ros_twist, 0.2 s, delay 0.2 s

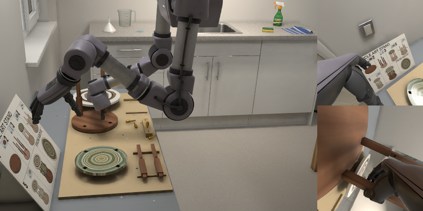R 284 -461 916, -52 -81 -27, 85 -53 -2, 16, tips 15 30 124, 22 61 125, 5 61 125, -12 43 56, -28 40 51. L 421 223 1147, -13 -25 -96, -99 13 10, 96, tips 15 12 123, 26 -105 124, 5 -106 125, -16 -106 122, -40 -102 103. Base. Camera 292 1302 1629, -15 -91 -39, -99 15 3

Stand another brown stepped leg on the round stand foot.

right_twist: {linear: {x: 0.000, y: 0.000, z: 0.000}, angular: {x: 0.00, y: 0.00, z: 0.00}}
right_gripper: {position: 0.024}
right_thumb: {thumb_x: 0.003, thumb_y: -0.017, thumb_z: 0.001}
right_index: {index_x: 0.001, index_y: 0.020, index_z: 0.002}
right_middle: {middle_x: 0.000, middle_y: 0.019, middle_z: 0.002}
right_ring: {ring_x: 0.000, ring_y: 0.000, ring_z: 0.000}
right_little: {little_x: 0.000, little_y: 0.000, little_z: 0.000}
left_twist: {linear: {x: 0.000, y: 0.000, z: 0.000}, angular: {x: 0.00, y: 0.00, z: 0.00}}
left_gripper: {position: 0.096}
left_thumb: {thumb_x: 0.000, thumb_y: 0.000, thumb_z: 0.000}
left_index: {index_x: 0.000, index_y: 0.000, index_z: 0.000}
left_middle: {middle_x: 0.000, middle_y: 0.000, middle_z: 0.000}
left_ring: {ring_x: 0.000, ring_y: 0.000, ring_z: 0.000}
left_little: {little_x: 0.000, little_y: 0.000, little_z: 0.000}
cmd_vel: {linear: {x: 0.000, y: 0.000}, angular: {z: 0.00}}
